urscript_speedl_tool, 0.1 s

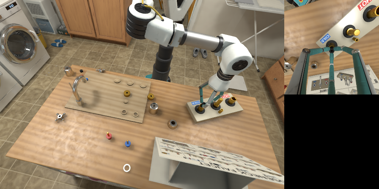R 353 602 392, 1 100 -1, 57 -2 -82, 14, tips 0 -13 199, 12 8 199, -12 7 199. Base. Camera 698, 4 81 59, 100 -5 0

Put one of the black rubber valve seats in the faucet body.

speedl(in_tool([0.000, 0.000, 0.025, 0.00, 0.00, 0.00]), a=5)
rq_move(254)
set_thumb([0.000, 0.000, 0.000])
set_index([0.000, 0.000, 0.000])
set_middle([0.000, 0.000, 0.000])
set_base([0.000, 0.000, 0.00])
